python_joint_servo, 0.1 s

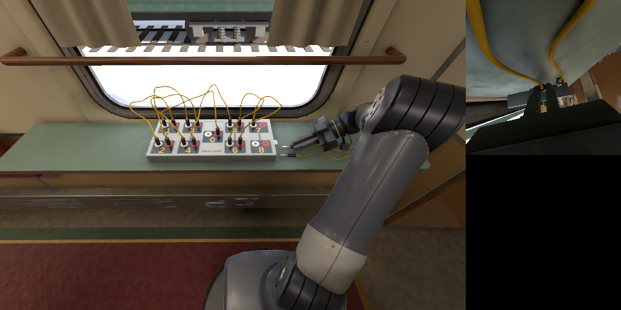R joints 31 42 77 44 95 46, 490 -80 22, 0 81 -58, -100 -3 -4, 13. Torso joints 299. Base. Head 0 50. Camera 19 153 521, 65 0 -76, 0 -100 0
arm.servo_j([0.546, 0.740, 1.339, 0.771, 1.653, 0.794])
arm.gripper.move(0.013)
torso.move(0.299)
base.move(0.000, 0.000, 0.000)
head.move(0.000, 0.865)

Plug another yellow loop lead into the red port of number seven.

arm.servo_j([0.530, 0.698, 1.317, 0.746, 1.658, 0.712])
arm.gripper.move(0.000)
